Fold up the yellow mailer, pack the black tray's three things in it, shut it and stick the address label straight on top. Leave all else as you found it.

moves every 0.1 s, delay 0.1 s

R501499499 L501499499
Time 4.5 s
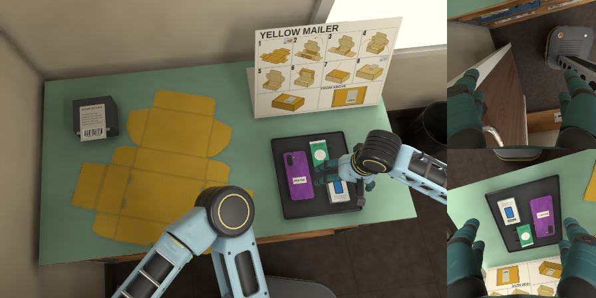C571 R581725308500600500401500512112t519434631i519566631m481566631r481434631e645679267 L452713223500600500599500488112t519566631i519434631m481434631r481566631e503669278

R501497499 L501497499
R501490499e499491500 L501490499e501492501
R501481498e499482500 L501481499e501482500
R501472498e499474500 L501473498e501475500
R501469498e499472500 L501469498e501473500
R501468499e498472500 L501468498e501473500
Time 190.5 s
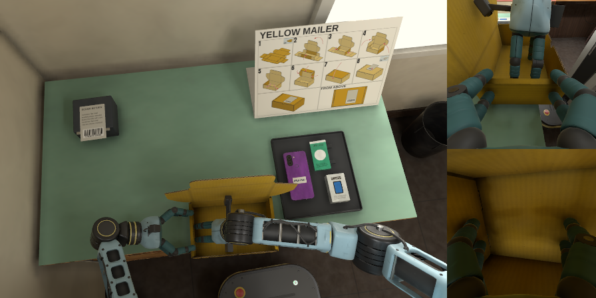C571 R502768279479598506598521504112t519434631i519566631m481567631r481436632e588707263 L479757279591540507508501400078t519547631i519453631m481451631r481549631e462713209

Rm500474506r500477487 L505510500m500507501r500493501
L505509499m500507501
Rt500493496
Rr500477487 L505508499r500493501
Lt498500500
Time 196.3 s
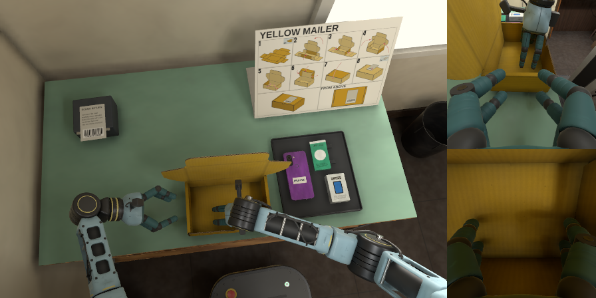C571 R515771292498599515600500509112t518434631i519566631m481566631r481433630e588713258 L466748293585552509511500401044t518530631i519470631m481470631r481530631e449709218

R502508499 L488486512497495524500
L485487520498496521500
Rm500498501 L480488530498497517500
Rr500501501 L475491543499500508500
L473494554500502498500
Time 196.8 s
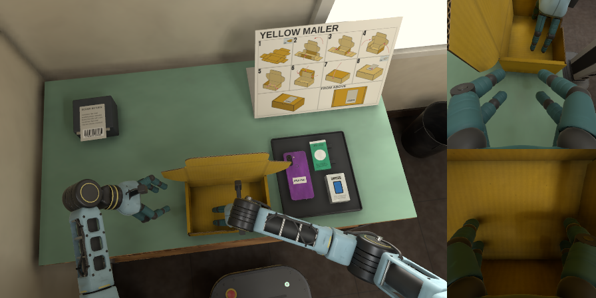C571 R515771292499599515600500509112t518434631i519566631m481567630r481433631e588713258 L459743302565575510516500401043t518530631i519470631m481470631r481530631e445704225

Rm500497501r500502501 L480496555502503490500
L490497550503503487500
L507497537503502489500
R502507499m500496502 L523498524502501493500
L533499513
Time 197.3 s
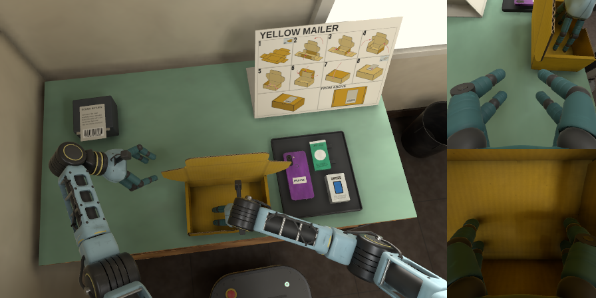C571 R515771292498599515600500509112t518434631i519566631m481568630r481433631e588713258 L453742320574567509512499401043t518530631i519470631m481470631r481530631e449691250

L535499507
Rm500495502r500502501 L528499503
Rr500503501
L508500500500500499500
hold
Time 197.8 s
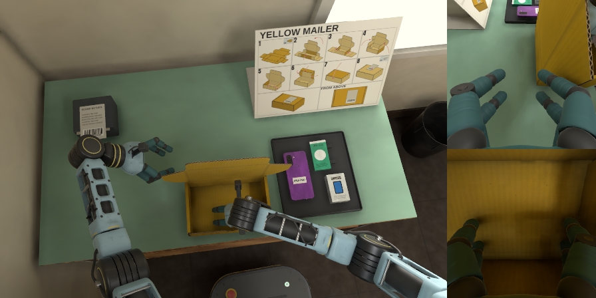C571 R515771292498599515600500509112t518434631i519566631m481567630r481433631e588713258 L464741324576565509512500401043t518530631i519470631m481470631r481530631e453695250

Rm500494503
Lt500501500
hold
Rm500493503
L502499499
Rr500504502 L503499498
Rm500492503 Lt501500499
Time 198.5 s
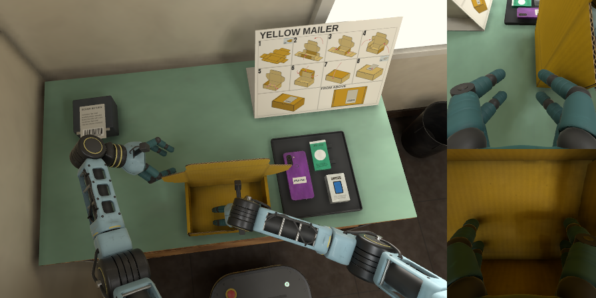C571 R515771292499599515600500509112t518434631i519566631m481568631r481433631e588713258 L465742324576564509512500401044t518530631i519470631m481470631r481530631e453695250

hold
hold
L502500491501499497500
Rm500491503 L504501482501498493500
L507502472502497488500
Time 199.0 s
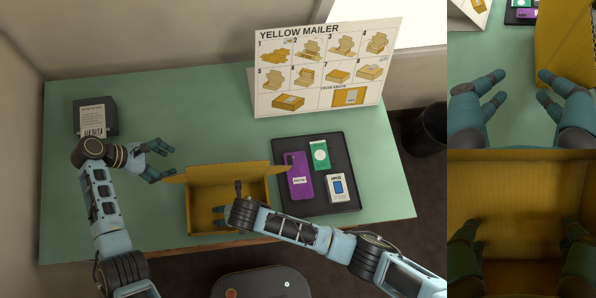C571 R515771292499599515600500509112t518434631i519566631m481567631r481433631e588713258 L465741323577564509512500401043t519530630i519470631m481470631r481530631e453696248

Rr500505502 L511503466502496485500t499501501
Rm500491503 L516503464503495483500
L521503466503493482500
Rm500490503 L527502472504492482500
L533502479504491483500t500505501
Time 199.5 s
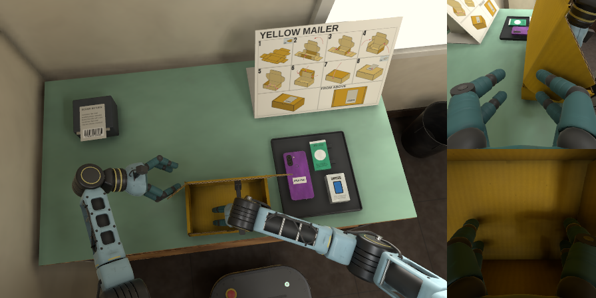C571 R515771292499599515600500509112t518434631i519566631m481567631r481433631e588713258 L470742311587547516518500402040t518526631i519470631m481470631r481530631e453708233

L538501490504492485500t501509502
L538501500503494487500t501508501
Rm500489503 L531500509502497490500t501505501
Rm500489504r500506502 L524499513501500494500t500503500
L515498511t500501500
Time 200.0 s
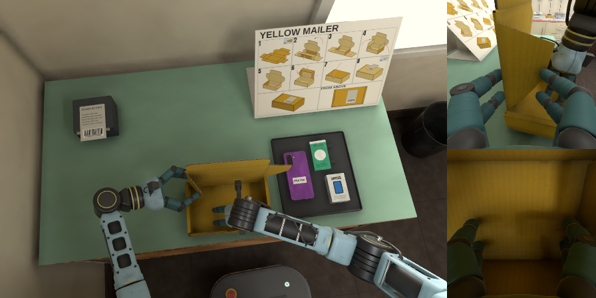C571 R515771292498599515600500509112t518434631i519566631m481567630r481433631e588713258 L484742308592527527528500404047t519533632i519470631m481468631r481530631e463716224

Lt500499500
hold
L502500501t500498500
Rm500488504 Lt500498500
Lt500497500
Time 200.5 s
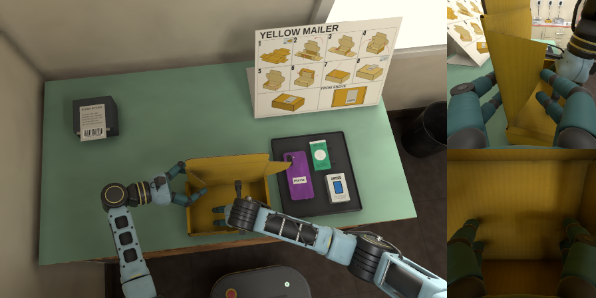C571 R515771292499599515600500509112t518434631i519566631m481567630r481433631e588713258 L486742310593525527527500404047t519533632i519470631m481469631r481530631e463716226

Lt500500499i500512500m500512500r500488500
Rr500507502 L502500501500501501500
L502500502t500501500i500513500m500512500r500488500
L503499503500502500500t500497500i500502499m500502499r500498499
Rm500487505r500507503 L503499503500502500500t500492499i500508497m500508497r500491497
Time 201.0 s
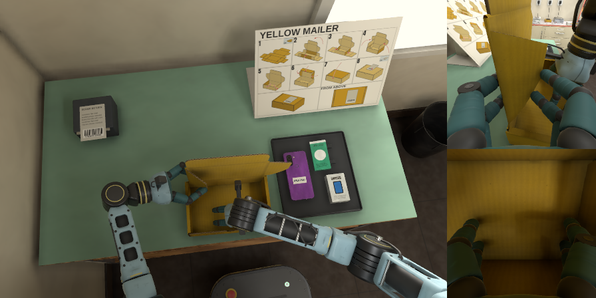C571 R515771292499599515600500509112t518434631i519566631m481567630r481433630e588713258 L487742311593526526527500404036t519533631i519480632m481478631r481521632e463715227

L504499503500502500500t500487497i500514493m500515494r500484493
L503499503500502500500t500487497i500517493m500517494r500482493
L503499502500502500500t500488498i500517494m500518494r500483494
Rr500508503 L503498502t500491498r500487495
Rm500486504 L503498501500502500500t500493499i500510497m500513496r500488496
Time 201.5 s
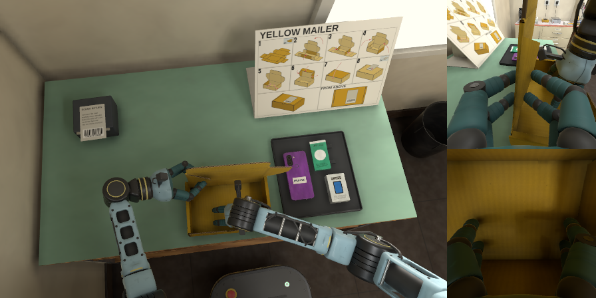C571 R515771292499599515600500509112t518434631i519566631m481567631r481433631e587713258 L488742312594526523524500403009t519518628i519493626m481489628r481509627e463715229

L503499501
Lm500512495r500488495
Li500509496
hold
Rm500485505r500508503
hold
Lt500497499i500507497m500509496r500491496
L501499500t500499500i500502499m500503499r500497499
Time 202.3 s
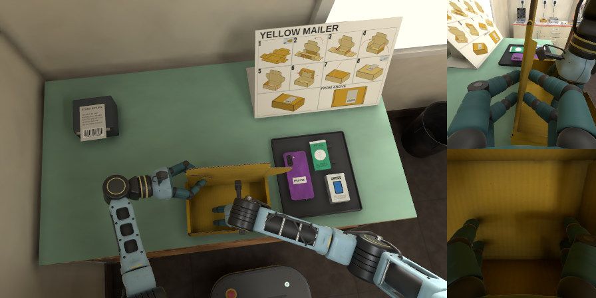C571 R515771292499599515600500509112t518434631i519566631m481567631r481434631e588713258 L488742312594526521522500403005t519516629i519494627m481490628r481509628e463714230

Rm500484505 L499499500t500501500i500499500m500499500r500501500
L498500499t500503500i500497500m500497500r500503500
L496500499500499500500t500505500i500495500m500495500r500505500
L495501499t500520501i500475502m500478501r500523501
L494501498t500528501i500465501m500469501r500533501
Rr500509503 L494501497500498500500t500528500i500470502m500478502r500530501
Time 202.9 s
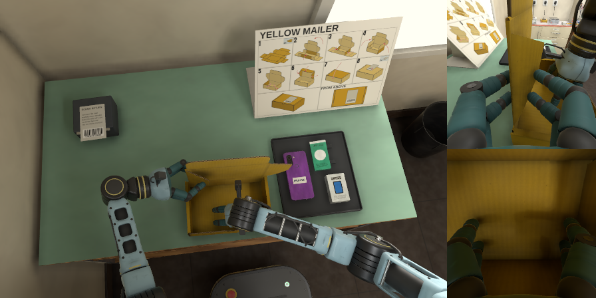C571 R515771292499599515600500509112t518434631i519566631m481567631r481433631e588713258 L486742312594526522523500403044t519535630i519474630m481472630r481528630e462714230

L494501496t500520499i500486501m500489501r500513501
Rm500484504 L495501495500498501500t500511499i500498501r500502501
L495501493500498501500t500504500r500497501
Rr500510504 L495501492500498500500t500492501
Rm500484505 L494500492500498500500t500492501
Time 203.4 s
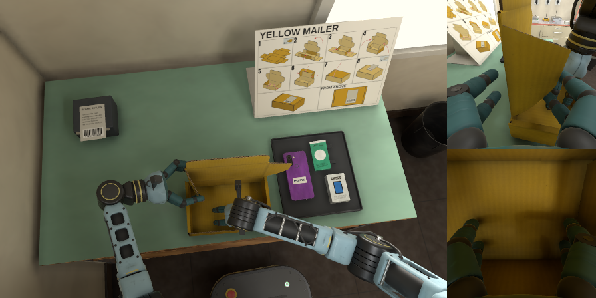C571 R515771292499599515600500509112t518434631i519566631m481566631r481433631e588713258 L484742310593526525525500403077t519554630i519461631m481460631r481540631e462714228

L491500491t500496501i500503500m500503500r500498500
L487500490499499502500t500494501i500511499m500511499r500490499
Rm500483505 L478499488498500506500t500487500i500518497m500519497r500481497
L469497488497499511500t500484499i500520496m500520496r500479496
L462496489496497515500t500499500i500501500m500500501r500500501
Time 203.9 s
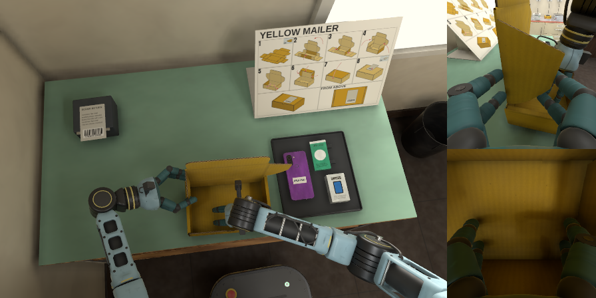C571 R515771292499599515600500509112t518434631i519566631m481567631r481433631e588713258 L476742306591532526527500404047t519537631i519474630m481476629r481526630e458714223

Rr500511503 L459495489495496516500t500502501i500487502m500485502r500514502
L462503481496502512500r500517502
L468512472498510505500i500489501
L479519466500516499500
Rr500511504 L489521466501518496500e487490506
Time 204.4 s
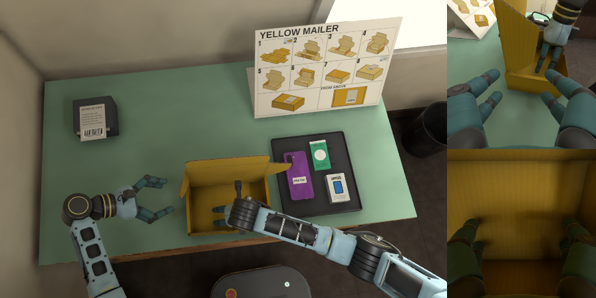C571 R515771292499599515600500509112t518434631i519566631m481567631r481434631e588713258 L461745297587545519522500402061t519539632i519462631m481462631r481538631e450710220

Rm500482506 L496517473501515496500e489491506
L499512481501511497500e491492505
L500507489500507498500e495495504
hold
hold
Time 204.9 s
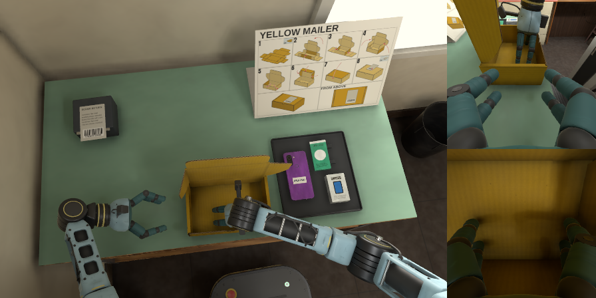C571 R515771292499599515600500509112t518434631i519566631m481567631r481434631e588713258 L460750289591541507507500400062t519539632i519461631m481461631r481539631e447707221

hold
Rm500482505
hold
L501497506500499500500t500496500i500505500m500505500r500495500
L501493517500497500500
Rm500482505r500512504 L502488530500494499500t500496500i500505500m500505500r500495500
L504483541500492499500t500499500i500501500m500501500r500499500
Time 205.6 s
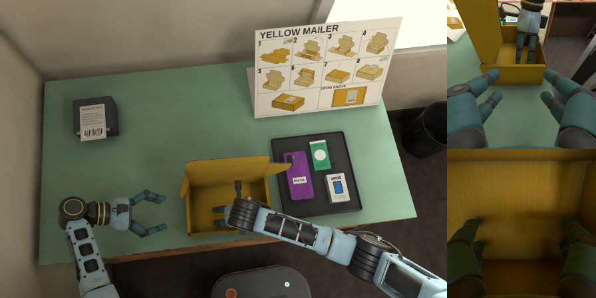C571 R515771292499599515600500509112t518434631i519566631m481566631r481433631e588713258 L460749290591540507507500400056t519537632i519464631m481464631r481536631e447707223

L511482543500491498500t500495499i500507499m500507499r500493499
Rm500481504 L520484539501490497500t500497500i500502500m500502500r500497500
L531489528501491496500t500495499i500508499m500508499r500492499
L538494516501492496500t500499500i500499500m500499500r500501500
L542498508502494494500
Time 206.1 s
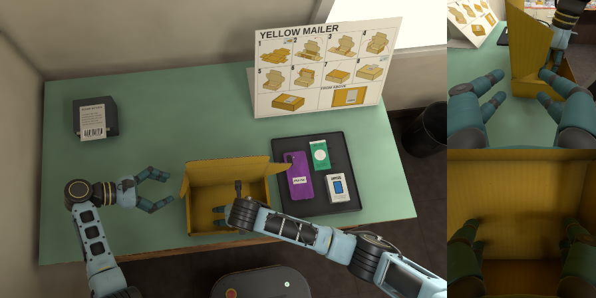C571 R515771292499599515600500509112t518434631i519566631m481566631r481433631e588713258 L466743306591538517519500402046t519532631i519469631m481469631r481531631e450707231

L542500505503494491500t500501500
L538500507503496490500t500501500
Rm500481505r500513504 L532499511
L522498512501500496500t500501500
Rm500481506 L513498509
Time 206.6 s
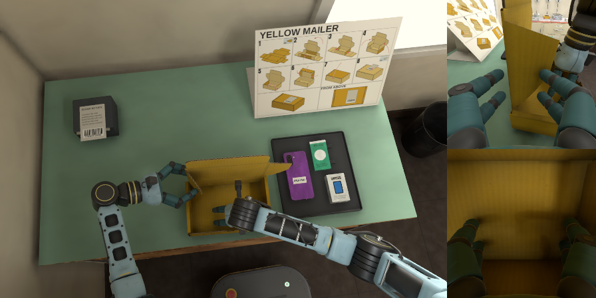C571 R515771292499599515600500509112t518434631i519566631m481566630r481433631e588713258 L483742311593527525526500403047t519532631i519468631m481468631r481532631e459713228

hold
hold
L501500500
hold
Li500506500m500506500r500494500
Li500512500m500512500r500488500
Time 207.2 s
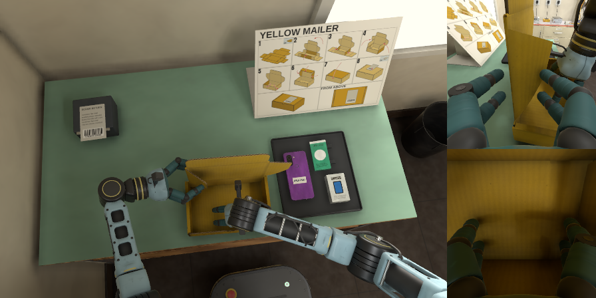C571 R515771292499599515600500509112t518434631i519566631m481567631r481434631e588713258 L485742312593526524525500403048t519532631i519468631m481468631r481532631e460713229

Li500512500
Rm500480506 L502500501500501500500i500512500m500512500r500489500
Li500512500m500511500r500489500
Lt500497500i500503499m500503499r500497499
L502500501500501500500t500494500i500504498m500504498r500494498
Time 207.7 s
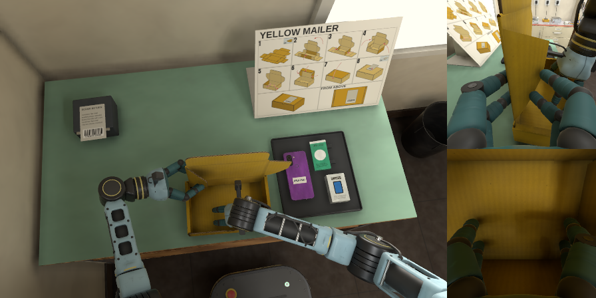C571 R515771292499599515600500509112t518434631i519566631m481566631r481434631e588713258 L485742313594526523524500403031t519532631i519485631m481484631r481519631e460713230

L502499501t500490499i500507497m500507497r500491497
L502499501500501500500i500509497m500509497r500489497
Rm500480505 L502499501t500492498i500510497m500511497r500488496
L502499501500501500500t500493498i500510496m500511496r500488495
L502499501t500493498i500510496m500512496r500487495
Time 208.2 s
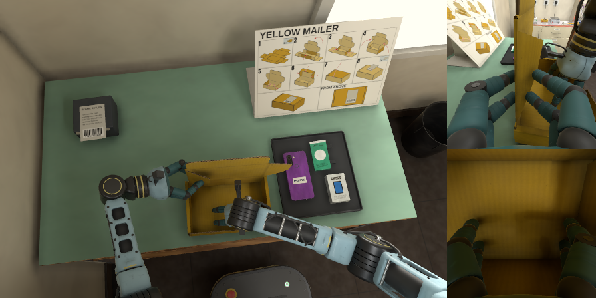C571 R515771292499599515600500509112t518434631i519566631m481566631r481434631e588713258 L485742313594526522523500403014t519521629i519491628m481489629r481513629e460713230

L502499501500501500500t500494499i500510497m500512496r500487496
L502499501t500495499i500509496m500512495r500487495
Rm500480505 L502499501500501500500t500495499i500509496m500513495r500486494
Rr500513504 Lt500494498i500510495m500514494r500484493
L503499501500501500500i500511494m500515493r500483492
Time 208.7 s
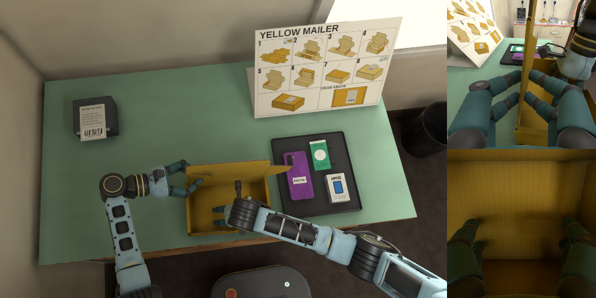C571 R515771292499599515600500509112t518434631i519566631m481566631r481434631e588713258 L486742314594526521522500402004t519516629i519496627m481493629r481510629e460712232

L503499501t500493498i500512494m500516492r500482491
L503499501500501500500t500493497i500513493m500517491r500481490
Rm500479505 L503499501t500492497i500514492m500518490r500479489
L503499501501501500500i500516491r500478488
Lt500491497m500520489r500477488
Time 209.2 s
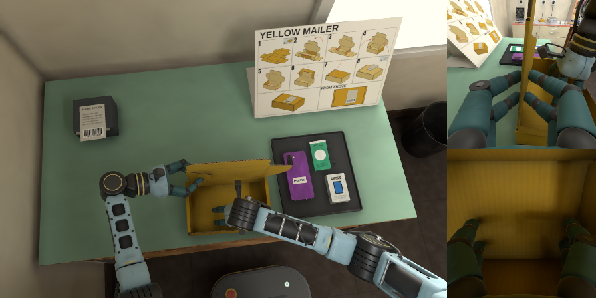C571 R515771292499599515600500508112t518434631i519566631m481566631r481434631e588713258 L486742314595526520521499402003t519515628i519496627m481493629r481510629e460712233

Lt500490496i500518490m500521488r500476487
Li500518489r500476486
hold
hold
Rm500479506 L501500500500500500500
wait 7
Lt500493498i500513493m500515492r500482491
Lt500498499i500504498m500504498r500495498
Lt500501500i500499500m500499500r500501500
Rr500513505 Lt500503500i500497500m500497500r500503500
Lt500505500i500493500m500493500r500506500
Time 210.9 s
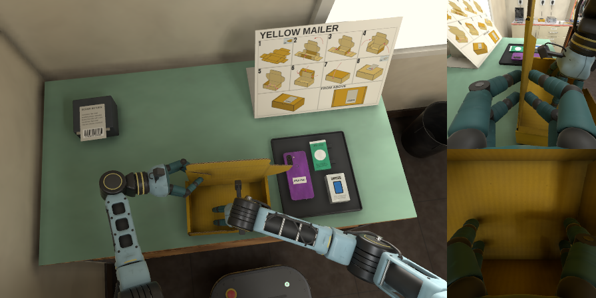C571 R515771292499599515600500508112t518434631i519566631m481566631r481434631e588713258 L486742314595526519520500402006t519516629i519495628m481491629r481512629e460711233

Lt500517502i500476502m500479501r500518501
Rr500513504 Lt500519502i500472502m500479502r500521501
Lt500519502i500480502m500485502r500520501
Lt500512500i500492501r500507500
Lt500507500i500500501r500499501
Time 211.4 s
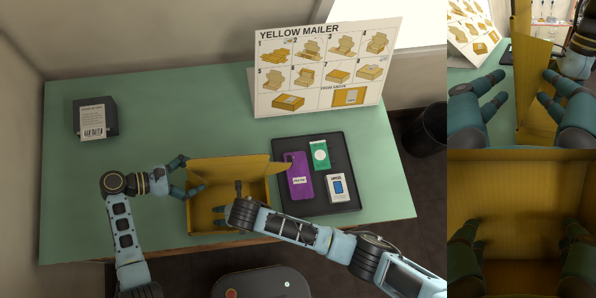C571 R515771292499599515600500508112t518434631i519566631m481566631r481434631e588713258 L486742314595526519520500402055t519540631i519469630m481471631r481534631e460711233

Lt500502500r500496500
Lt500499500
Lt500489500r500501500
Lt500494500i500509498m500510498r500491498
Rr500513503 Lr500491499
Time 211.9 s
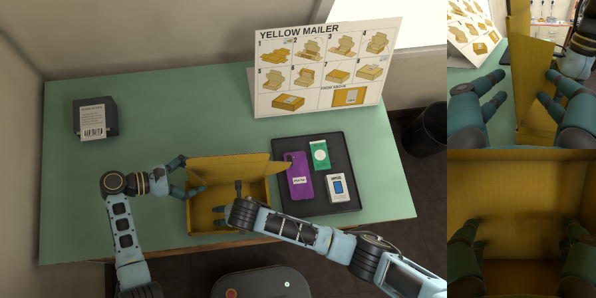C571 R515771292499599515600500508112t518434631i519566631m481566631r481434631e588713258 L486742314595526519520500402049t519536631i519471631m481472631r481531631e460711233

L501500498500499500500t500496500i500511498m500512498r500489499
L501500497500497500500t500495500i500508499m500508499r500491499
L500500495500496500500t500494500i500506500m500506500r500492499
L498500494i500490502m500488502r500508501
Rr500513504 L496500494500497500500t500498500i500488502m500486502r500511501
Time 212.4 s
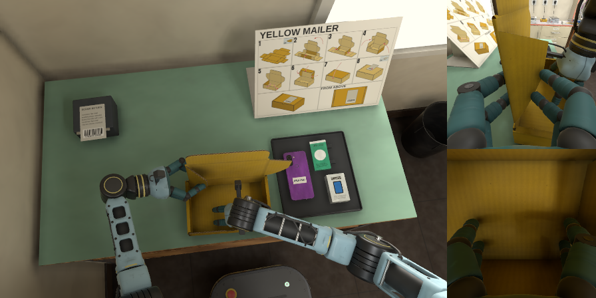C571 R515771292499599515600500508112t518434631i519566631m481566631r481434631e587713258 L486742313594526522523500403033t519531631i519482629m481482630r481521630e460712231

L494501493i500488501m500486501
L493500494i500494500m500494500r500504500
L493500494500499500500i500498500m500499500
L492500495r500499500
L491500495500500501500t500499500
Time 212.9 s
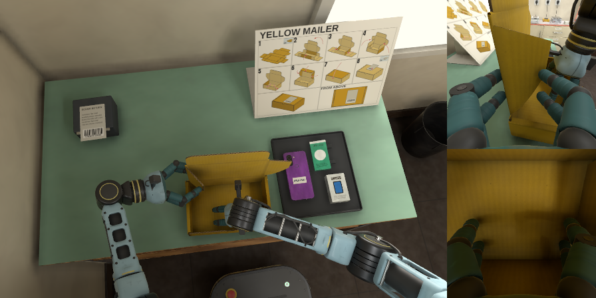C571 R515771292499599515600500508112t518434631i519566631m481566631r481434631e587713258 L483742310593526524525500403045t519531631i519470631m481469631r481531631e459713227

Rr500513505 L490500496500500502500r500499500
L490500496499500503500
L489500497499500503500
L489500499499501503500
L488500500
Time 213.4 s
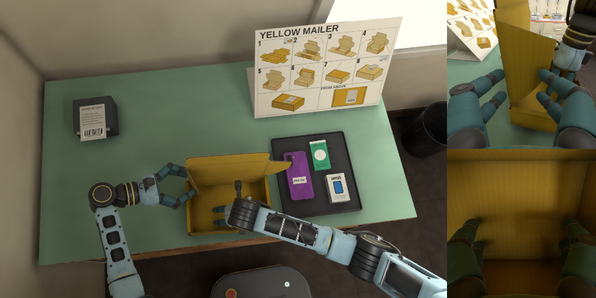C571 R515771292499599515600500508112t518434631i519566631m481566631r481434631e588713258 L478742309593529524525500403044t519530631i519470631m481470631r481531631e457713226

L487500501499501503500
L487499500499501503500
L484499500499501504500
L479498498499501506500
L473499494498501508500
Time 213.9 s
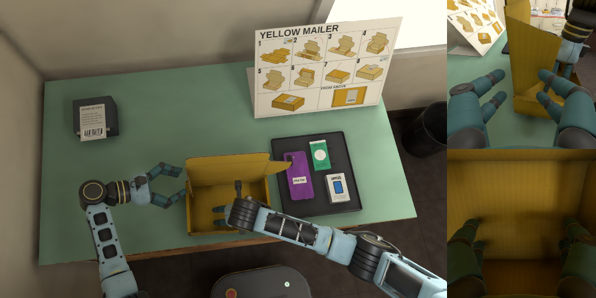C571 R515771292499599515600500508112t518434631i519566631m481566631r481434631e588713258 L472742309592533522524500403044t519530631i519470631m481470631r481530631e454710228

Rr500513504 L470503485498503507500
L472508474499506505500
L479515461500510503500
Rm500480505 L487520454500512501500
L494519458500512500500
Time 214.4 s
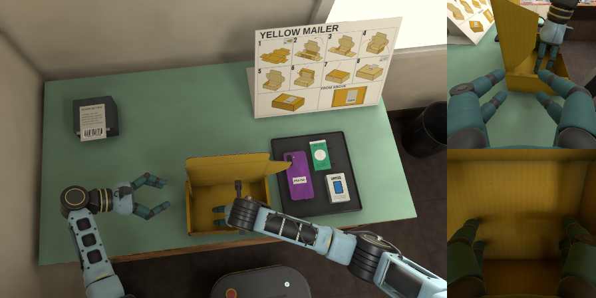C571 R515771292499599515600500508112t518434631i519566631m481566631r481434631e588713258 L461746297590541514515500401044t519530631i519470631m481470631r481530631e448707225

L499514468499509500500e494499488
L501508481499506500500e495498493
L501504491
Rr500513503
hold
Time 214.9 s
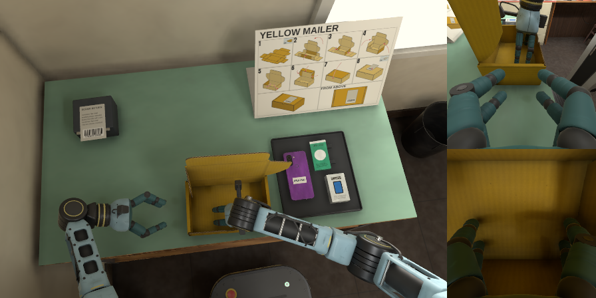C571 R515771292499599515600500508112t518434631i519566631m481566631r481434631e588713258 L460750289591540506507500400044t519530631i519470631m481470631r481530631e447707222

hold
R499504501501500500500t500505500i500494500m500486502r500512501
R497500502501501500500m500492501r500508501
R496495503t500505500i500495500m500494500r500507501
R496490504t500505500i500495500m500494500r500508501
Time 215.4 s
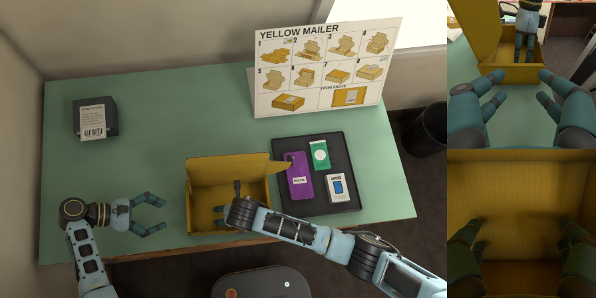C571 R514771292499599515600499508107t518438631i519561631m481563631r481437630e587713258 L460750289591540506506500400044t519530631i519470631m481470631r481530631e446707222

R497485503501501501500t500505500i500495500m500495500r500507501
R499482501501501501500t500505500i500495500m500495500r500505500
R502479499501501501500t500505500i500495500m500495500r500505500
R504476497502501501500t500505500i500495500m500495500r500505500
R507473496503500501500t500505500i500495500m500495500r500505500
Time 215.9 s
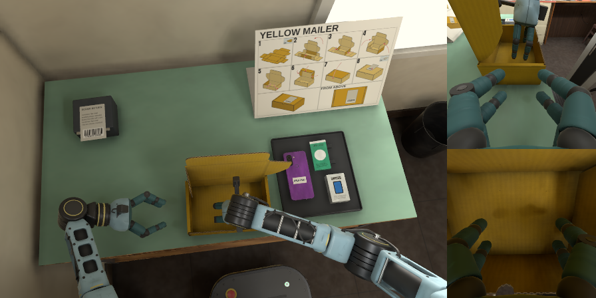C571 R513763293498599516600501506090t518447631i519553631m481554631r481447631e587712259 L460750289591540506506499400044t519530631i519470631m481470631r481530631e446707222

R509471495504500502500t500505500i500495500m500495500r500505500
R512471495504500502500t500505500i500495500m500495500r500505500e514502503
R514472495504500502500t500505500i500495500m500495500r500505500e515502504
R518475495504500502500t500505500i500495500m500495500r500505500
R522479496t500505500i500495500m500495500r500505500
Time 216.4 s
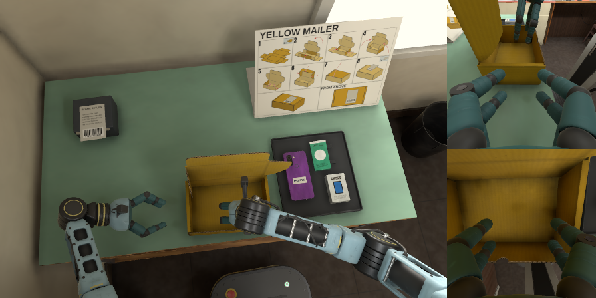C571 R517753292495598521600503507078t518453631i519547631m481548631r481453631e592713259 L460750289591540506506499400044t519530631i519470631m481470631r481530631e446707222

R527487498502500501500t500505500i500495500m500495500r500505500
R531494499t500505500i500495500m500495500r500505500
R532500501t500505500i500495500m500495500r500505500
R530502501t500505500i500495500m500495500r500505500
R526504501t500505500i500495500m500495500r500505500
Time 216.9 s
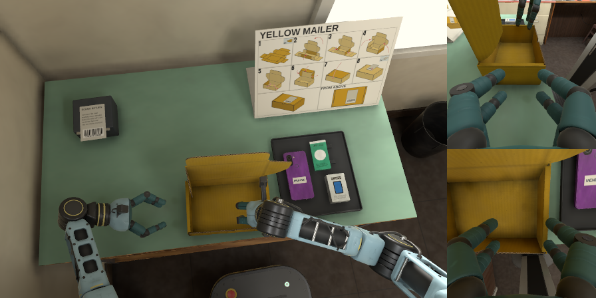C571 R529749291494597524600505507062t518462631i519540631m481540631r481460631e604716258 L460750289591540506506499400044t519530631i519470631m481470631r481530631e446707222

R521505501t500505500i500495500m500495500r500505500e519500499
R516509500t500505500i500495500m500495500r500505500e515499499
R511513500t500505500i500495500m500495500r500505500
R507515499t500505500i500495500m500495500r500505500
R504516499t500505500i500495500m500495500r500505500
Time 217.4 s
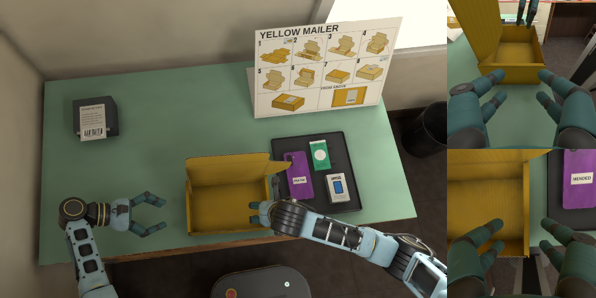C571 R536753292494597524600504507048t518469631i519533631m481534631r481467631e610716257 L460750289591540506506499400044t519530631i519470631m481470631r481530631e446707222

R503516499t500505500i500495500m500495500r500505500
R503516499t500505500i500495500m500495500r500505500
R502514499t500505500i500495500m500495500r500505500
R502511500t500505500i500495500m500495500r500505500
R501507500t500505500i500495500m500495500r500505500
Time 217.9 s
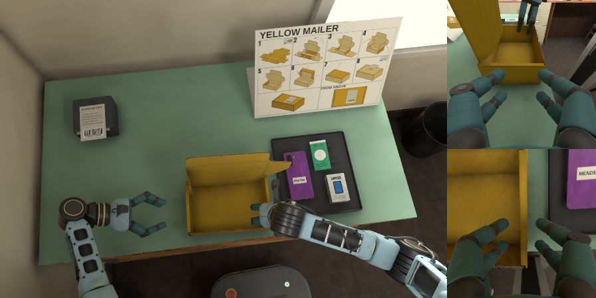C571 R536758292494597523600504507035t518476631i519527631m481528631r481473631e611717255 L460750289591540506506499400044t519530631i519470631m481470631r481530631e446707222

Rt500505500i500495500m500495500r500505500
Rt500505500i500495500m500495500r500505500
Rt500505500i500495500m500495500r500505500
Rt500505500i500495500m500495500r500505500
Rt500505500i500495500m500495500r500505500
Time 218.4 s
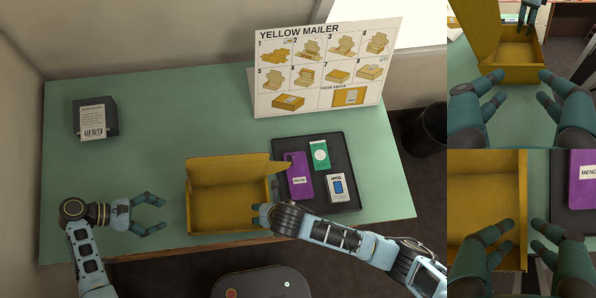C571 R536760292494597523600504507019t518484631i519519631m481520631r481481631e611717255 L460750289591540506506499400044t519530631i519470631m481470631r481530631e446707222

Rt500505500i500495500m500495500r500505500
R502499499t500505500i500495500m500495500r500505500
R503499498t500505500i500495500m500495500r500505500
R503499497t500505500i500495500m500495500r500505500
Rt500500499i500499500m500495500r500505500
